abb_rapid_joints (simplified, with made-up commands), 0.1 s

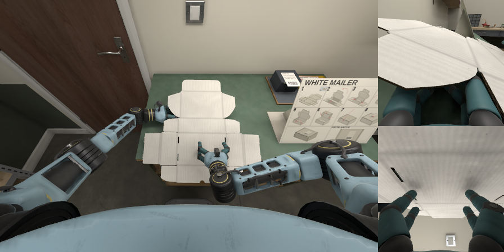R joints 49 39 -112 129 -17 -94 17, 364 -100 900, 80 -1 -61, 1 100 0, 89, tips 19 -53 131, 19 53 131, -19 53 131, -19 -53 131. L joints 39 19 -53 41 138 -59 -23, 566 44 882, 23 -95 -21, -97 -24 0, 6, tips 18 11 131, 19 -11 131, -19 -11 131, -19 11 131. Torso joints 785. Base. Head 0 58. Camera 123 0 1470, 53 0 -85, 0 -100 0
T_ROB_R: MoveAbsJ [49.2,38.9,-112.1,129.4,-17.1,-94.2,17.4], v10, fine, tool0;
T_ROB_R: g_MoveTo 89.4;
T_ROB_R: Set_thumb [18.7,-52.8,131.4];
T_ROB_R: Set_index [18.6,52.8,131.1];
T_ROB_R: Set_middle [-18.6,52.9,131.5];
T_ROB_R: Set_ring [-18.6,-52.7,130.9];
T_ROB_L: MoveAbsJ [39.4,19.3,-52.9,40.9,138.4,-58.5,-23.2], v10, fine, tool0;
T_ROB_L: g_MoveTo 5.7;
T_ROB_L: Set_thumb [18.0,11.1,131.0];
T_ROB_L: Set_index [18.6,-10.9,131.4];
T_ROB_L: Set_middle [-18.6,-10.7,131.2];
T_ROB_L: Set_ring [-18.6,10.5,130.9];
Set_torso [784.9];
Set_base [0.0,0.0,0.0];
Set_head [0.0,58.1];

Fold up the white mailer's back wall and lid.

T_ROB_R: MoveAbsJ [48.9,38.0,-113.9,127.1,-18.6,-93.4,19.4], v100, fine, tool0;
T_ROB_R: g_MoveTo 89.0;
T_ROB_R: Set_index [18.6,52.9,131.3];
T_ROB_R: Set_middle [-18.6,53.2,131.4];
T_ROB_R: Set_ring [-18.6,-52.9,131.2];
T_ROB_L: MoveAbsJ [39.4,19.4,-52.9,41.2,138.4,-58.4,-23.0], v20, fine, tool0;
T_ROB_L: Set_thumb [19.0,10.9,131.0];
T_ROB_L: Set_index [18.6,-11.5,131.8];
T_ROB_L: Set_middle [-18.6,-11.0,131.5];
T_ROB_L: Set_ring [-18.6,10.9,131.4];
Set_base [-0.1,0.1,0.0];
Set_head [0.1,58.0];
